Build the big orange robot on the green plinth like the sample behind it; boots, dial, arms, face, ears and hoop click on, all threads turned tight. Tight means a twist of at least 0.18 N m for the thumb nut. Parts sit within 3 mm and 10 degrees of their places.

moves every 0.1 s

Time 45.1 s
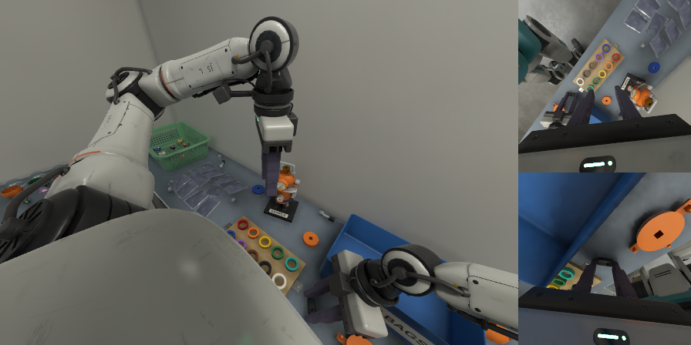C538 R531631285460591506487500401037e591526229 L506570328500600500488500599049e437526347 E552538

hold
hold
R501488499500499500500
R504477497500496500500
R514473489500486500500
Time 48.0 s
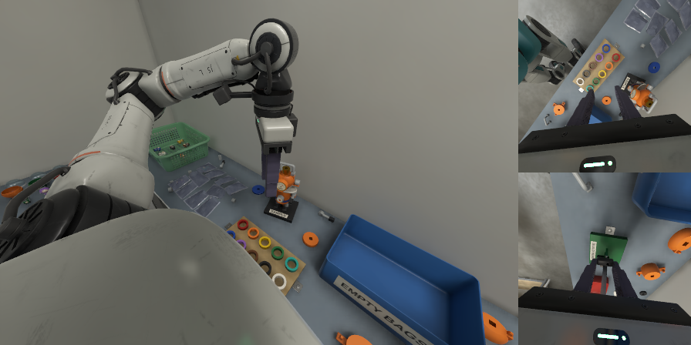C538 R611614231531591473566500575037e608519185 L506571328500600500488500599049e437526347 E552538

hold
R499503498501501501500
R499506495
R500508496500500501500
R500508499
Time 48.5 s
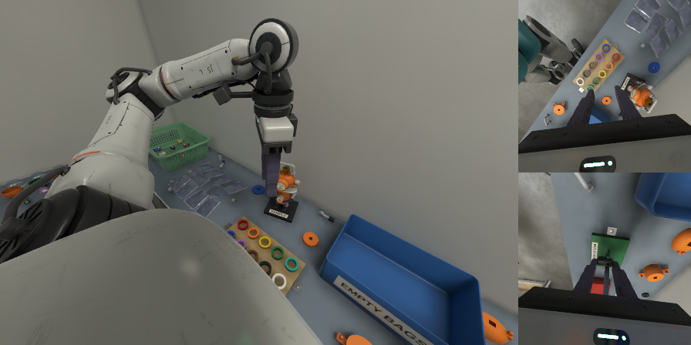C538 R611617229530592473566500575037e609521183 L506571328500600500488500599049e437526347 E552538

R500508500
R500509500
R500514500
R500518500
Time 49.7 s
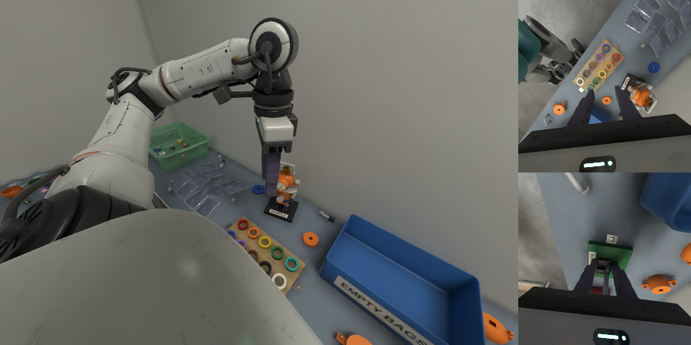C538 R611627229530592473566500575037e610527186 L506571328500600500488500599049e437526347 E552538

R500507500
R500508500
hold
R500507500
R500504500
R500501500
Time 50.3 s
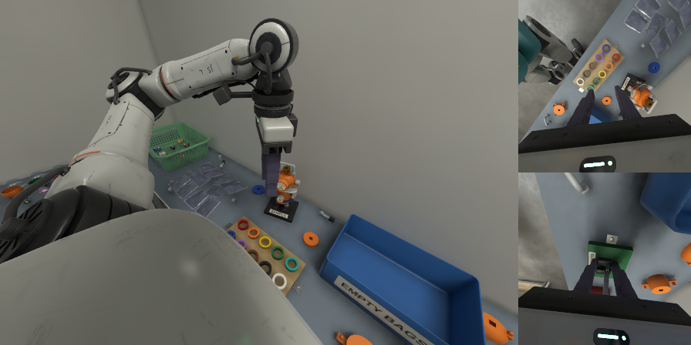C538 R611627229530591473566500575037e610527186 L506571328500600500488500599049e437526347 E552538

R500500500
hold
hold
R500500500500500501512
hold
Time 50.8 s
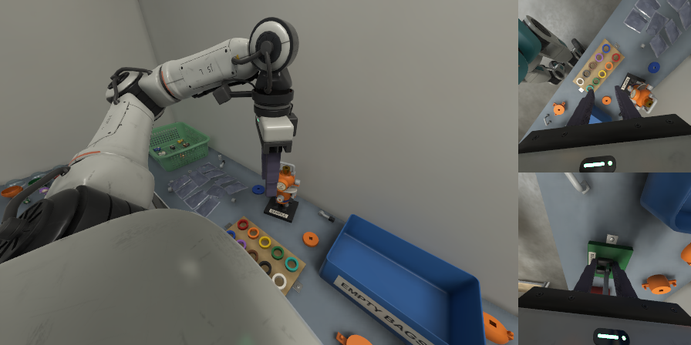C538 R611627229530591473566501575039e610527186 L506571328500600500488500599049e437526347 E552538

hold
hold
R500493500 L499497502500498500500
R500480500 L496491506500494501500
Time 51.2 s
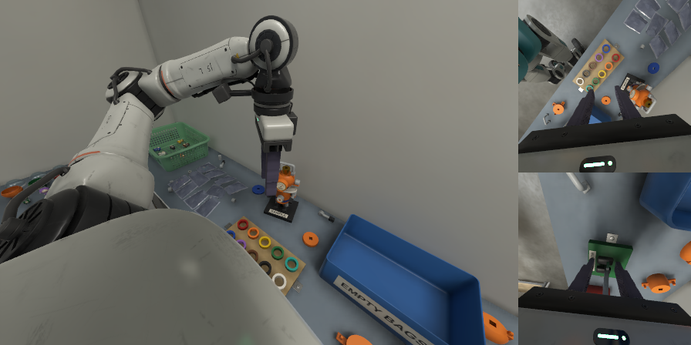C538 R611624229529592473566501575049e610527185 L506570329500600500486500599049e437526347 E552538

R499463500500500499500 L492491513500486502500
R500448500 L488500522499477503500
R500439500 L485508528498471503500
R500435500e490470486 L483511530498468504500
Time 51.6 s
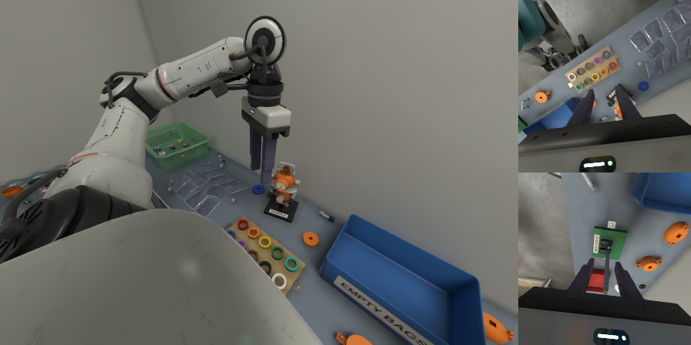C538 R610601229530592473566500575049e608517179 L500570339496600497452501587049e433528346 E552538

R502436497500499501500e488471483 L483511531498467504500
R507439492501496502500e488477476 L484511531498467504500
R517456481502489504500 L484512530497467504500
R530485466504480507500 L485512530497467503500
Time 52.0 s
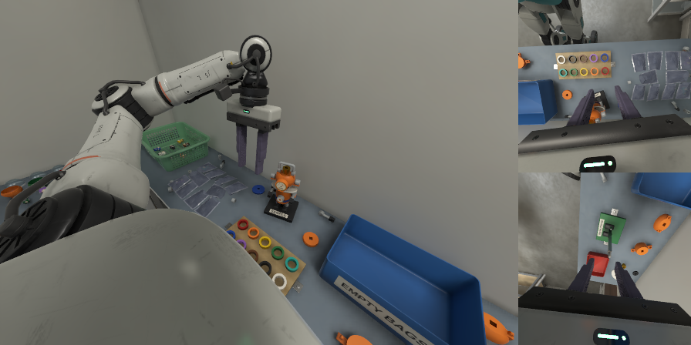C538 R616579224529594480556500583049e603508166 L493575352494599489415500553049e429532345 E552538

R538507455505474510500 L485512529497467502500
R540514452504472510500 L486512529497468502500
R539514453503471510500 L486512530496468501500
R538514453502471511500 L486512531496467500500
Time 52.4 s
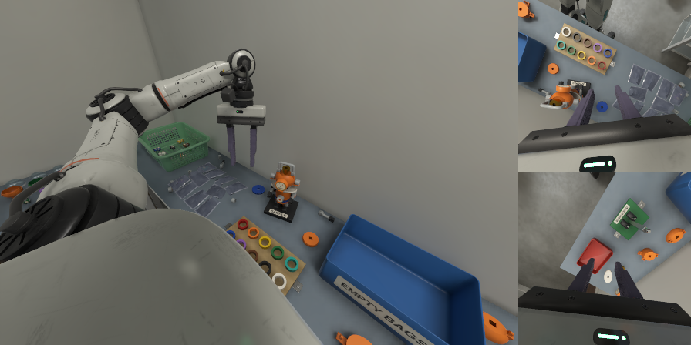C538 R633585203517598497518500598049e597525137 L487580365499598480400500506049e425535343 E552538

R538514452500472511500 L486512531496467500500
R536514452499472510500 L487512531496468500500
R531512459499476509500e498502497 L487512531496468499485
R524509468498482507500 L487512532497467498500
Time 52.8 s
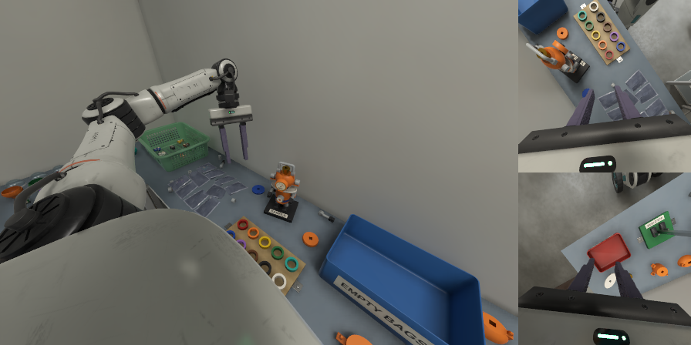C538 R647590184502600502480499598049e593532130 L480586379511596476410500457049e422537342 E552538

R516505480498488504500 L487512532497467498500
L487512533497468498500
L487512533498468497500
L487512533498467496500
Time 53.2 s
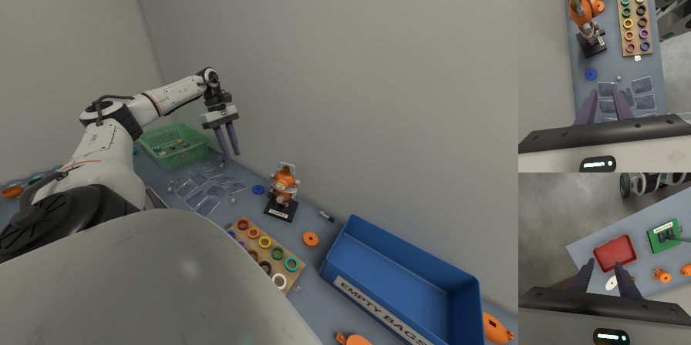C538 R650591181499600500473500596049e594531131 L475591393526594480441500419034e421538342 E552538

L487512534498467496500
L487512535499467496500
R501500500 L487511535500467496500
L486511535500467496500
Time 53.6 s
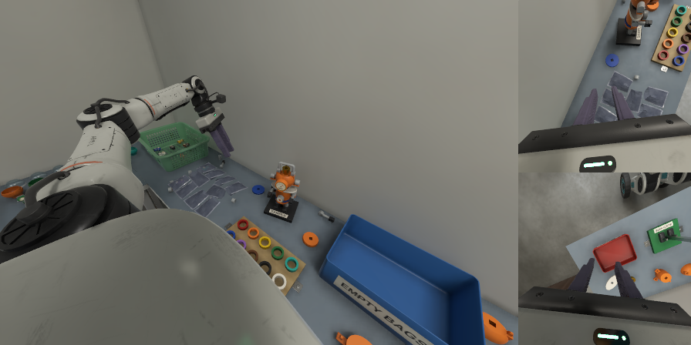C538 R650591181500600500473500596049e594531131 L469596408539592495488500401034e420539341 E552538

L486512536501467496500
L485512536501467496500
L485512536501467496500
L485511537502467496500
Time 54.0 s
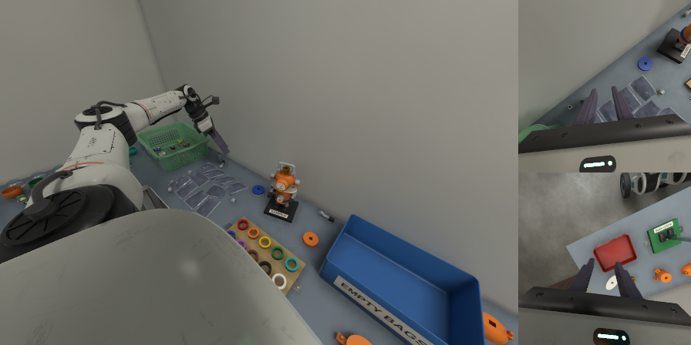C538 R650591181500600500473500596049e594531131 L462601424542589516537499407034e418540340 E552538

L483512537503467496500
L482512536504467496500
L482513536504467497500
L482514536504467497500
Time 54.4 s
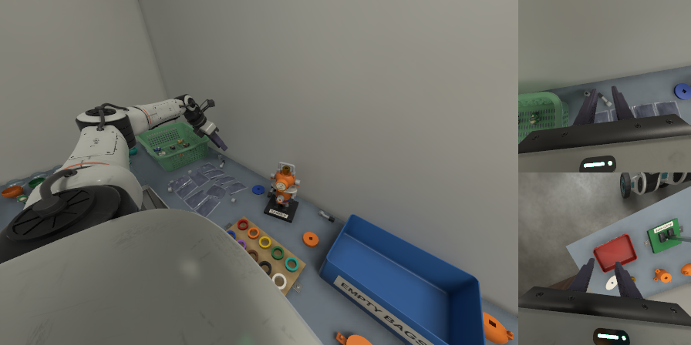C538 R650591181500600500473500596049e594531131 L454607440533586539577500436034e418541340 E552538

L482516535504468498500
Re500500501 L481519534504469498500e517499510
L484521528504474499500
L489522520504481500500
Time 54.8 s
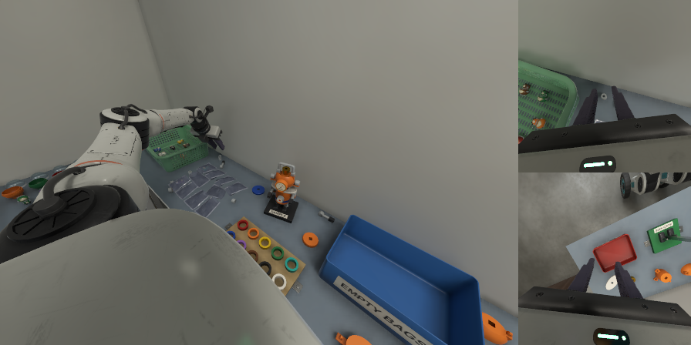C538 R650592181500600500473500596049e594531131 L447616453515583554596500473034e425542344 E552538

L494519511502489500500
L498509505501495500500
hold
hold
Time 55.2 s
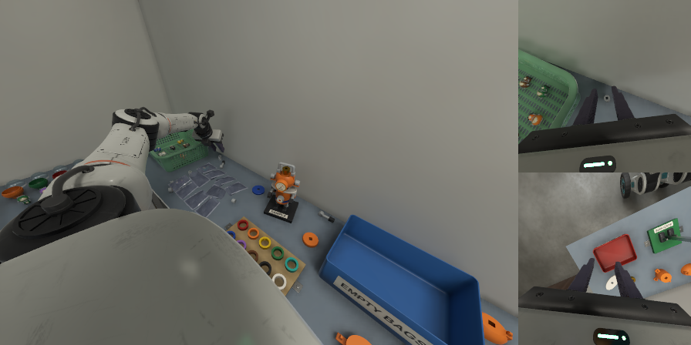C538 R650592181500600500473500596049e594531131 L446619455511582556598500480034e429543345 E552538

hold
L500507499
L501513498500499500500
L501518498
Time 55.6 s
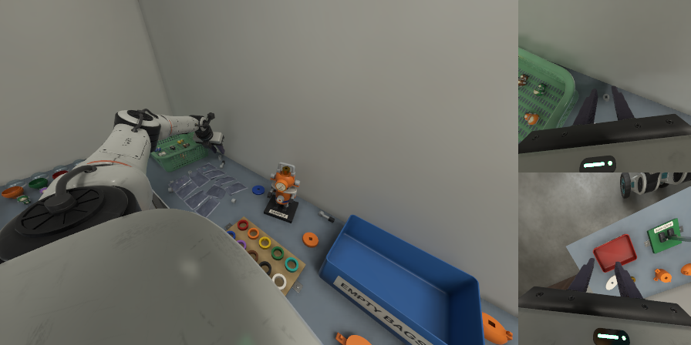C538 R650592181500600500473500596049e594531131 L446623454511582556598500481034e429544346 E552538

L501519499
L500516500
L500511500
L500506500
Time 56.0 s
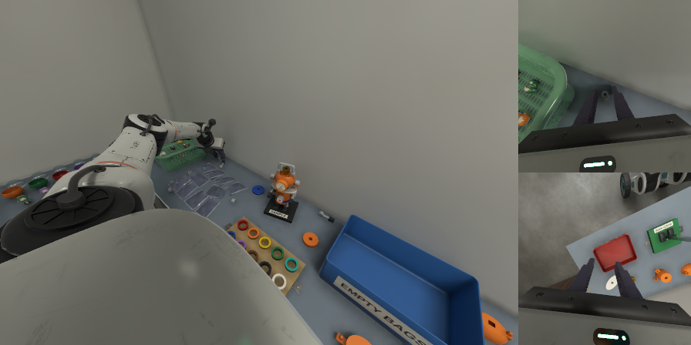C538 R650592181500600500473500596049e594531131 L446629454511582556598500481034e431547346 E552538

hold
hold
L500500500500499500472
hold
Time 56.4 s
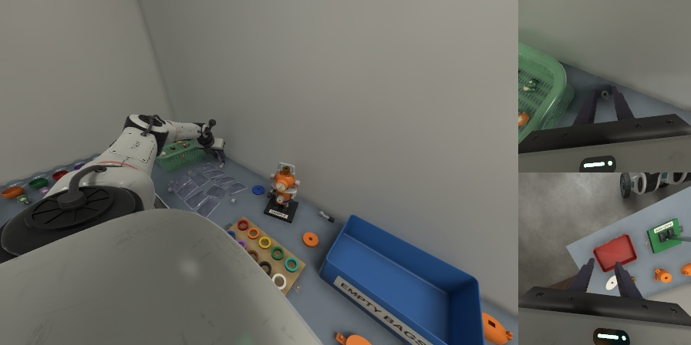C538 R650592181500600500473500596049e594531131 L446630454510582557598500482034e432547346 E552538

hold
hold
hold
hold
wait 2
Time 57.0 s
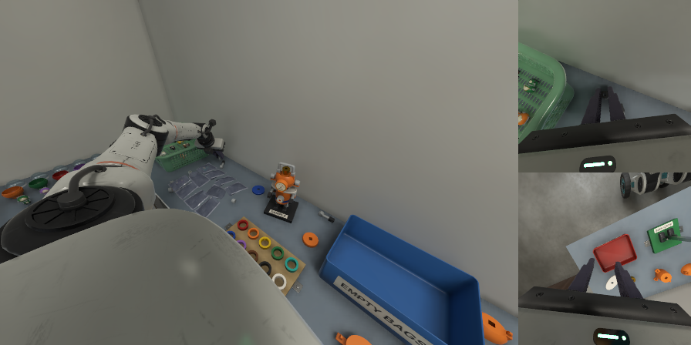C538 R650592181500600500473500596049e594531131 L446630454510582557598500482016e432547346 E552538

L501488498499500500500
L502475495498500500500
L508468482495500501500
L515466469492500502500
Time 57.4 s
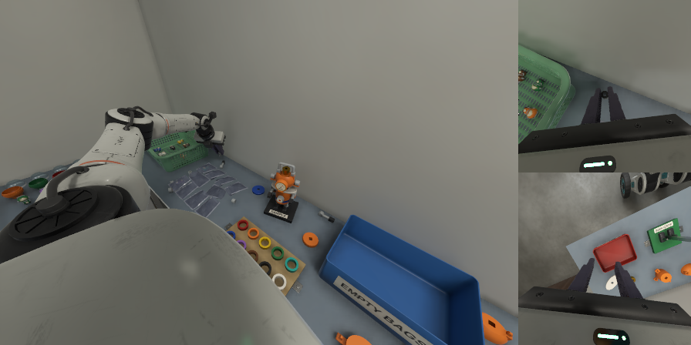C538 R650592181500600500473500596049e594531131 L449619449510585552598500482016e426543344 E552538

L519468461489500502500
L521472456488500502500
L522476454487500502500
L522478452486500502500
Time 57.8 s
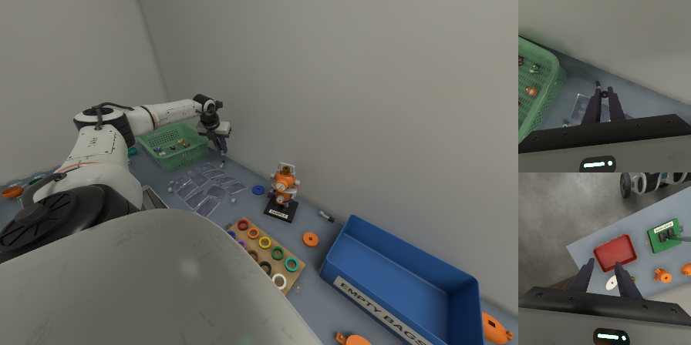C538 R650592181500600500473500596049e594531131 L458607430507593537598500482016e418541340 E552538

L524479451486500502500
L524480451487500503500
L524480451488501502500
L525480451489501502500
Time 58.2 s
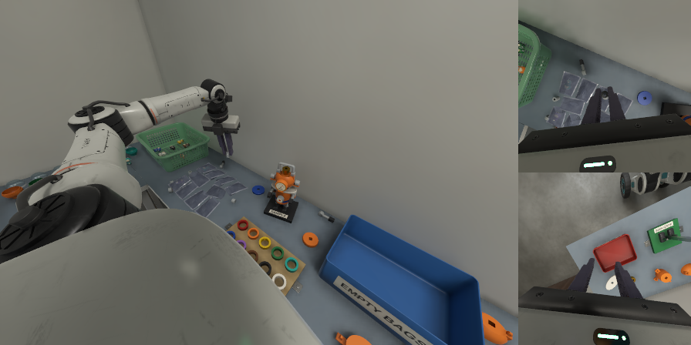C538 R650592181500600500473500596049e594531131 L468598410504598521598500482016e416540339 E552538

L524480451490500502500
L525479451491500501500
L525479451491500501500
L525479452492500501500
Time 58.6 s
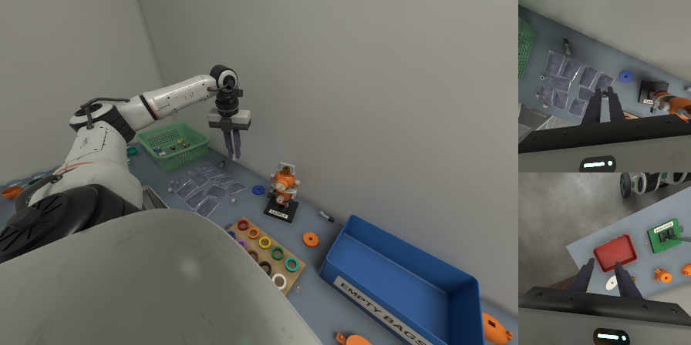C538 R650592181500600500473500596049e594531131 L478588389501599510598501483016e418539339 E552538

L525479452494501501500
L525479452494501501500
Re500500501 L525479452e511489505
L526479453496500500500e512487505
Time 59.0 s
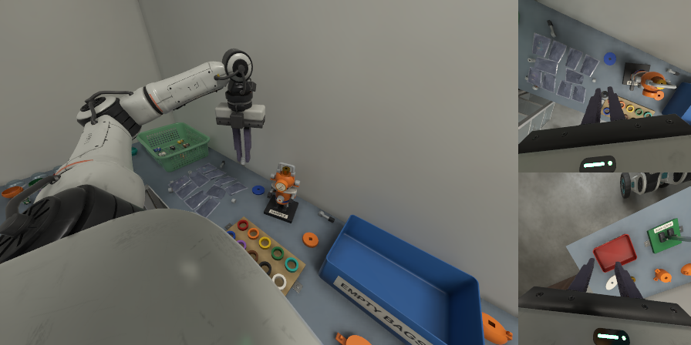C538 R650592181500600500473500596049e594531131 L489579369500600505598501482016e421536341 E552538

L525478453496500500500e514486506
L523480454495500500500
L520483461
L516487471497501500500
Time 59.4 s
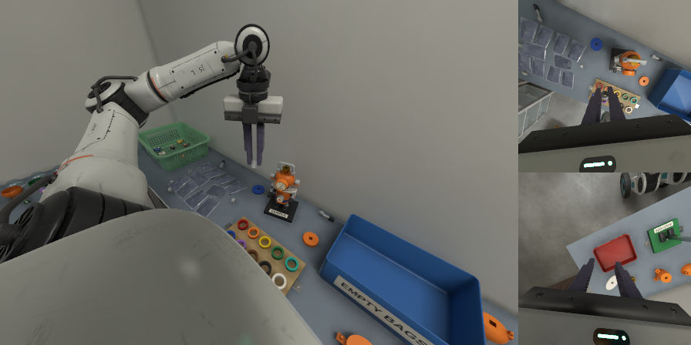C538 R650591181500600500473500596049e594531131 L498570352500600501598500482016e427530344 E552538

L509493483
hold
L500500499499500500500
hold
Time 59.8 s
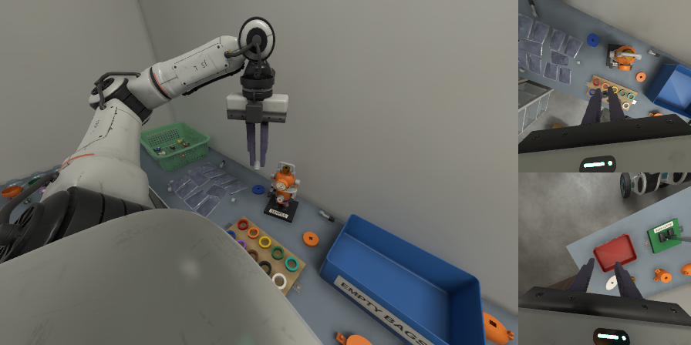C538 R650591181500600500473500596049e594531131 L499569349500600500598500482016e429528345 E552538

B500500501
B500500511
B500500528
B500500544
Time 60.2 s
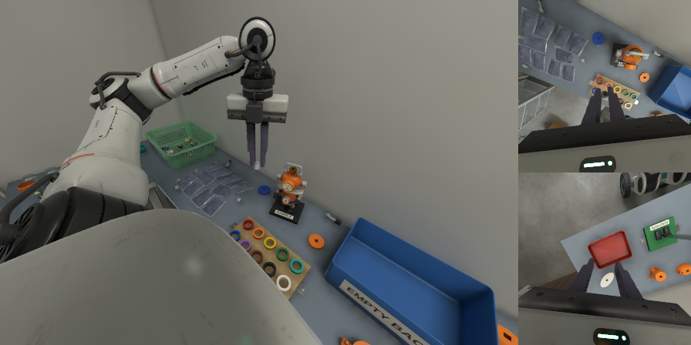C538 R650591181500600500473500596049e592531129 L499569349500600500598500482016e431528346 E552538

R500499502 L499501501 B500500552
B500500549
B500500537
R500501499 B500500518
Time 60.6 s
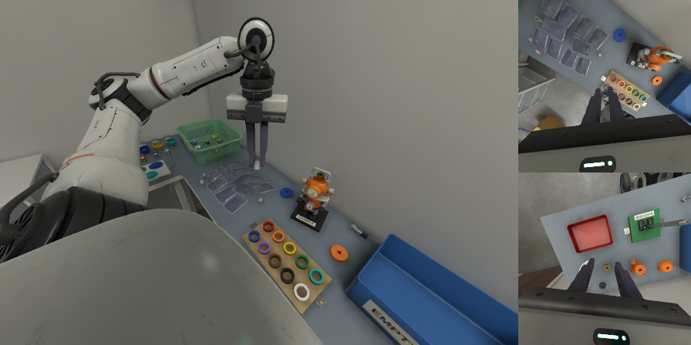C538 R650591181500600500473500596049e594531131 L499569349500600499598500482016e430528345 E552538

B493500504
R500501498 L501499499 B479500499
R498499498 B464500499
B458500500
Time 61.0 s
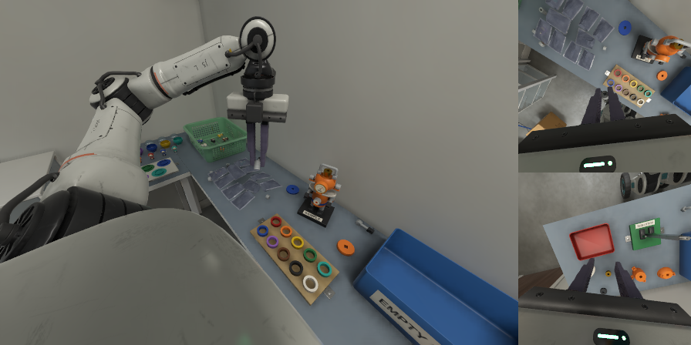C538 R650591181500600500473500596049e596531133 L499569349500600499598500482016e431528346 E552538

B464500500
L501501501 B479500500
B494500496
B501500484
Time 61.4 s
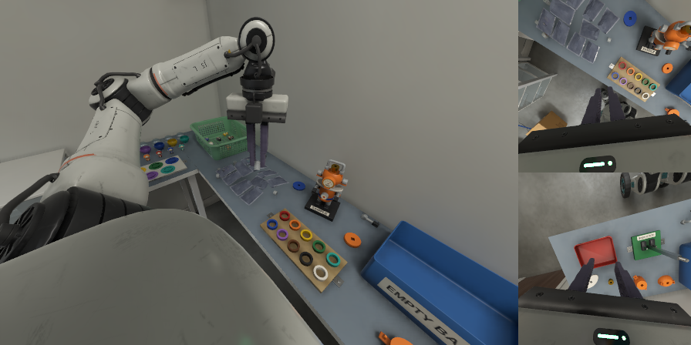C538 R650591181500600500473500596049e595531131 L499569349500600500598500482016e428528344 E552538

B502500467
R500500497 L501499499 B501500451
B500500441
R500500499 B500500436
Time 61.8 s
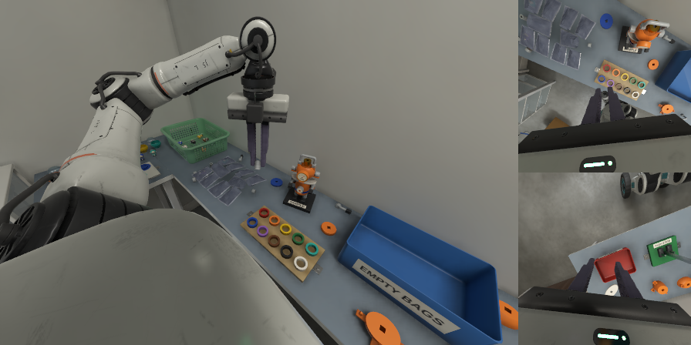C538 R650591180500600500473500596049e596532134 L500569349500600499598500482016e426528343 E552538

L501500500 B500500436
B500500441
L500500500 B500500452
B500500468
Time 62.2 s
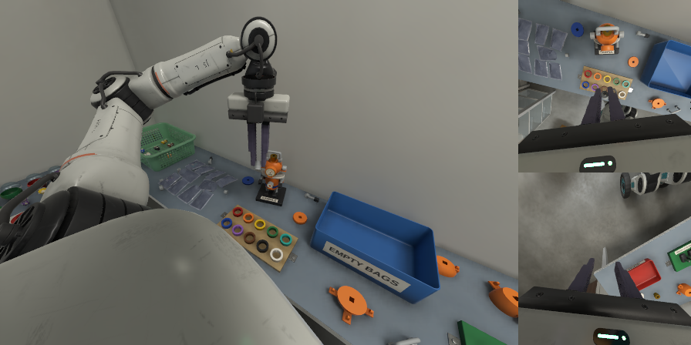C538 R650591180500600500473500596049e595532132 L500569349500600500598500482016e428528344 E552538

R500500501 B500500485
R500500502 L498501501
hold
L499500500
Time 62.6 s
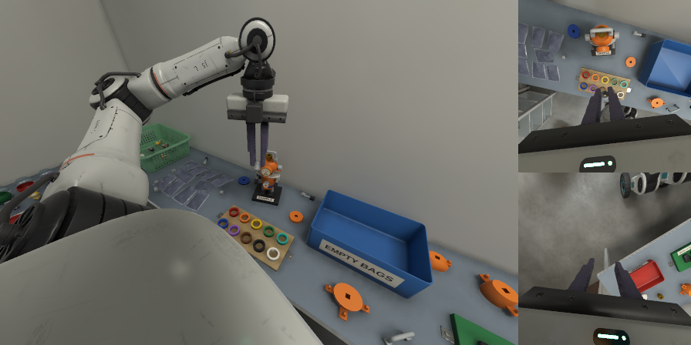C538 R650591181500600500473500596049e594531131 L500569349500600500598500482016e429528345 E552538

hold
hold
hold
E494500
E473502
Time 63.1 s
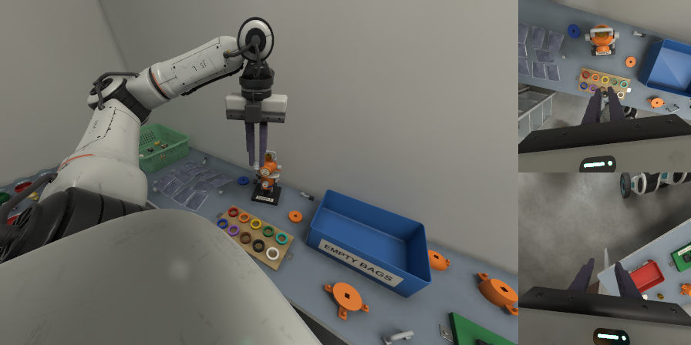C538 R650591183500600500472500596049e595531132 L498569349500600500599500483016e428528344 E552538

E441504
E409506
E388507
E386507
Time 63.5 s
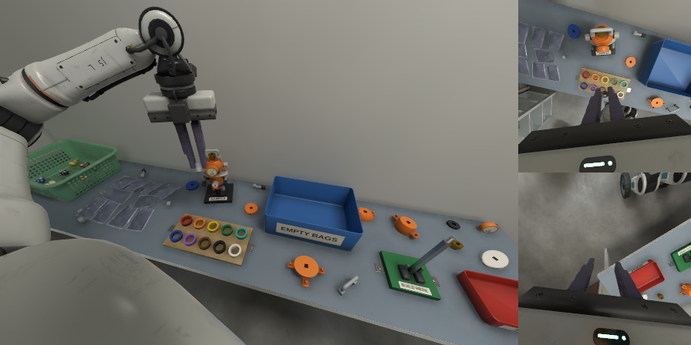C539 R657590242500600500438500579049e625531175 L454568340500600500598500521016e391528309 E530539

E402506
E435504
hold
hold
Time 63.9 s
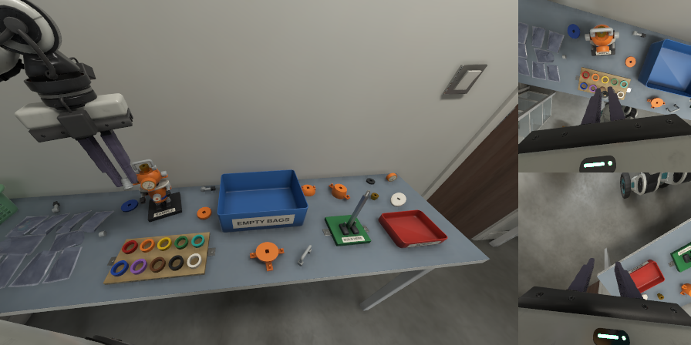C540 R647590285500600500419500558049e635531212 L425568322500600500588500547016e373527275 E514540

hold
hold
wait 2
L505491500501502500500
L514485501502506501500
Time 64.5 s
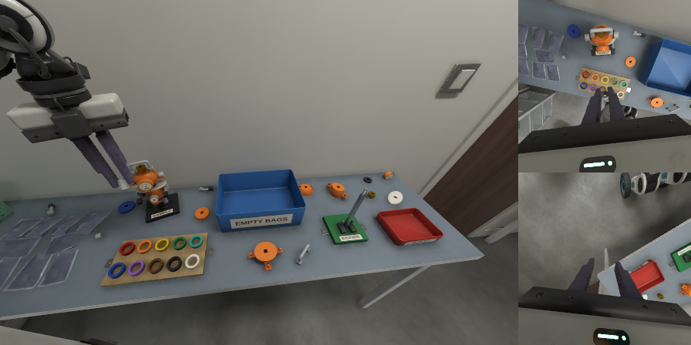C540 R647590286500600500418500558049e636531213 L425567322500600500588500547016e373527274 E513540

L534490503503513502500
L553499506505519502500
L563505507507523502500
L567506507508524501500e532479530
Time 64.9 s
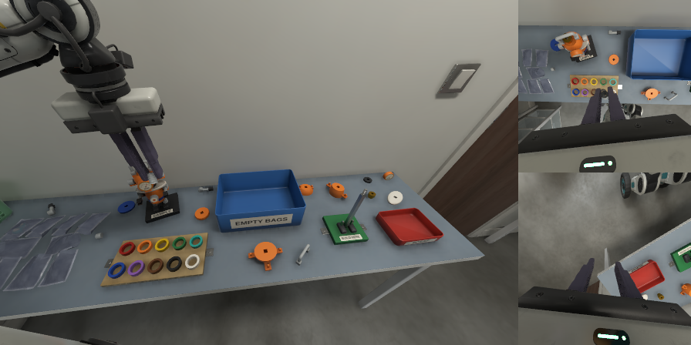C540 R647590286500600500418500558049e635531213 L445565324497600508597501523016e383519286 E513540

L568506507508525499500e536481529
L569506506508525499500e539484528
L570507507508525498500
L571506507508525497500
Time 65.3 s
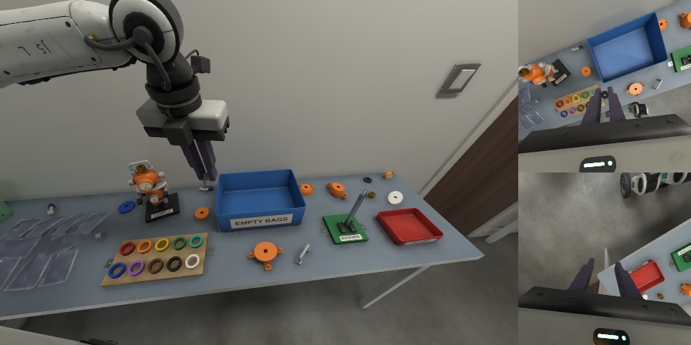C540 R647590286500600500418500558049e635531213 L475568327502598519599501486016e400511299 E513540

L570506507508525497500
L571506507508526496500
L572506506507526495500e542501516
L571506506507525494500e542503513
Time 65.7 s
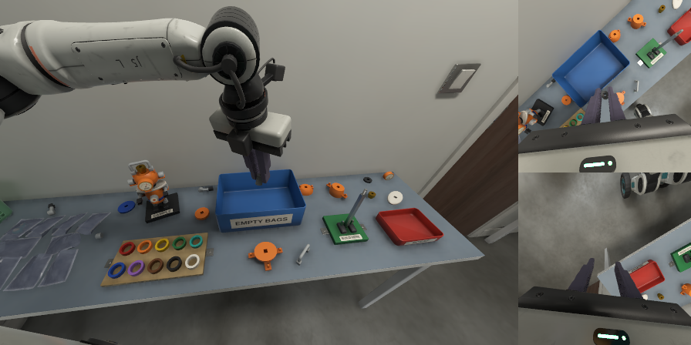C540 R647590286500600500418500558049e635531213 L505571329515595526586500450016e420511308 E513540

L571505506507525494500e541508512
L572505506506525493500e541511510
L572505506506525493500
L572505505506525492500
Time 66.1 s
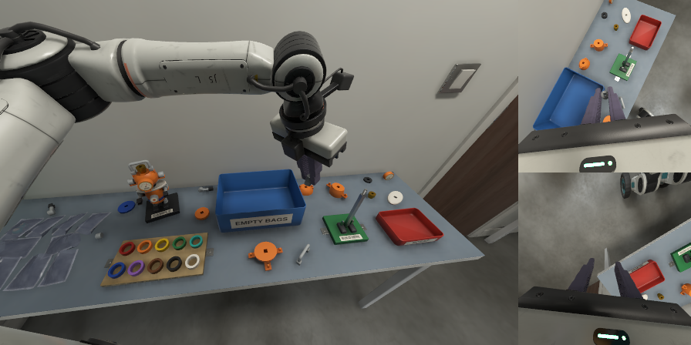C540 R647590286500600500418500558049e635531213 L536573331532591525562500422016e439515312 E513540

L572505504505525492500
L571505504504525491500
L570507504503525491500
L566512504503523492500
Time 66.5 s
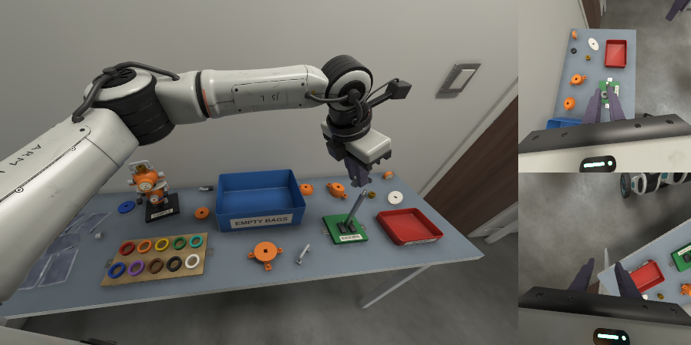C540 R647590286500600500418500558049e635531213 L567576332550586514528499404016e459525313 E513540

L548531503502516493500
L527552503502509495500
L510562504501504497500
L502562503
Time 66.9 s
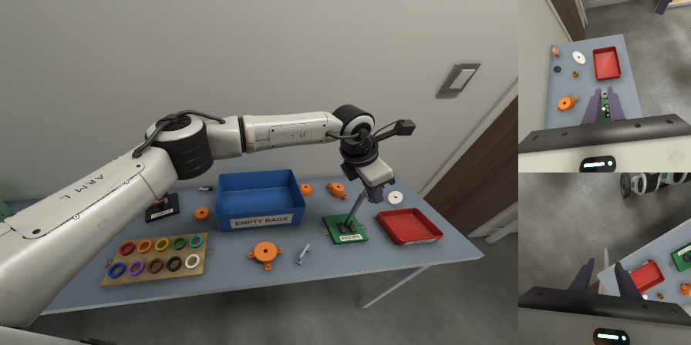C540 R647590286500600500418500558049e635531213 L582595333557582506511499401016e470540311 E513540

L499551501
L499536501
L499519501
hold
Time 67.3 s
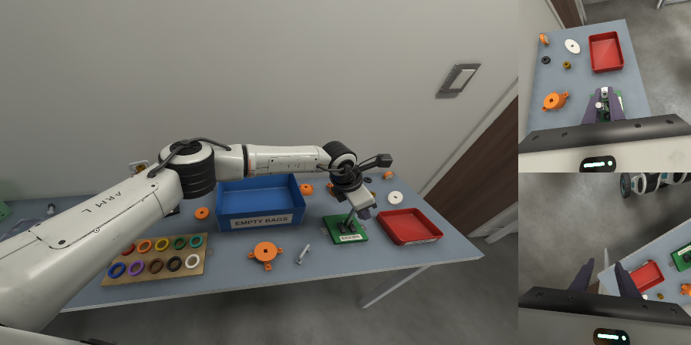C540 R647590286500600500418500558049e635531213 L581611333558582506511499401016e470549310 E513540

hold
hold
hold
L495502500
L490503500
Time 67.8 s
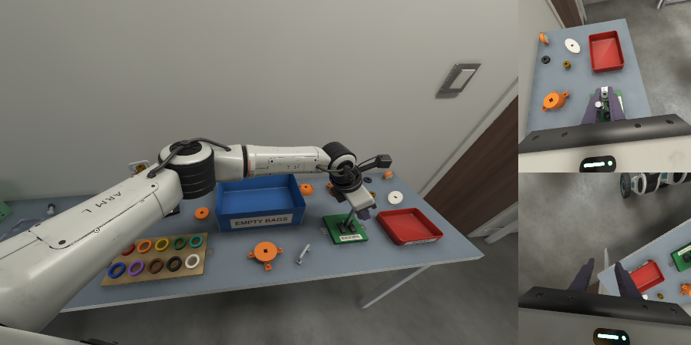C540 R647590286500600500418500558049e635531213 L581612333557582506512500401016e469549310 E513540

L489504500
L493505500500501501500
L497506500
L499506500
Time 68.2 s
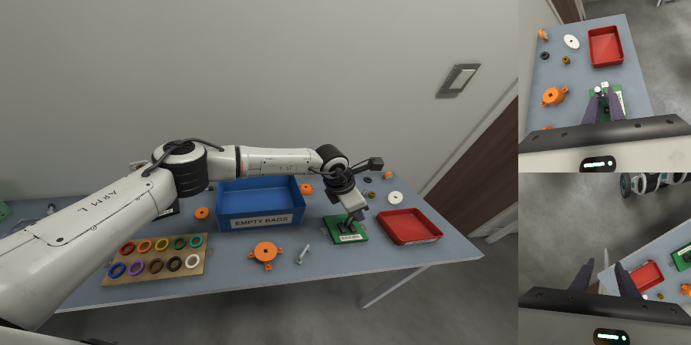C540 R647590286500600500418500558049e635531213 L577614333557582506511500401016e467549311 E513540

L500506500
L500507500
L500509500
L500511500
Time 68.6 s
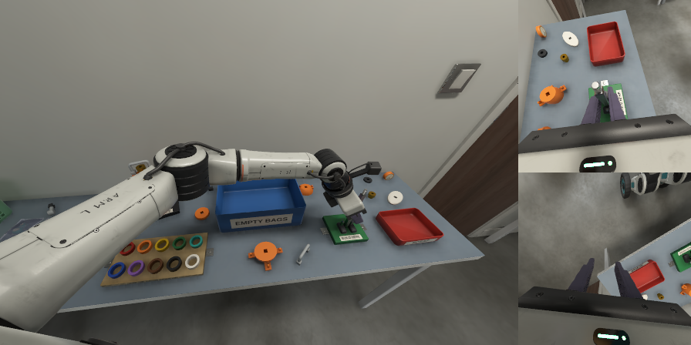C540 R647590286500600500418500558049e635531213 L577617333557582506511500401016e467551311 E513540

L500511500
L500510500
hold
L500502500
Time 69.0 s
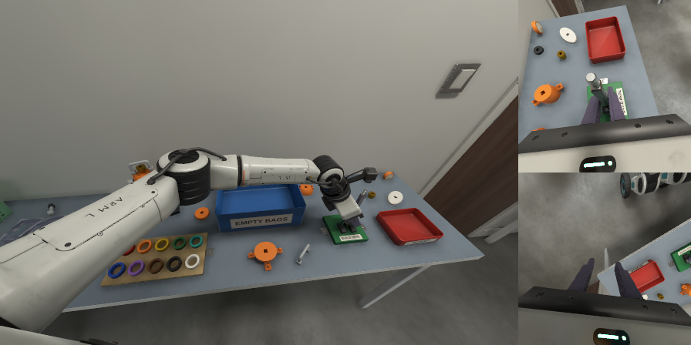C540 R647590286500600500418500558049e635531213 L577621333557582506511500401016e467553310 E513540

hold
hold
L500501500500500500512
hold
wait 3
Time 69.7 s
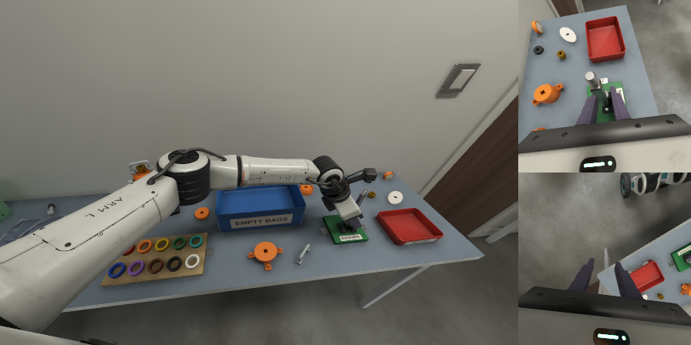C540 R647590286500600500418500558049e635531213 L577621333557582506511500401028e467553310 E513540

hold
L500492500
L500478500
L500462500
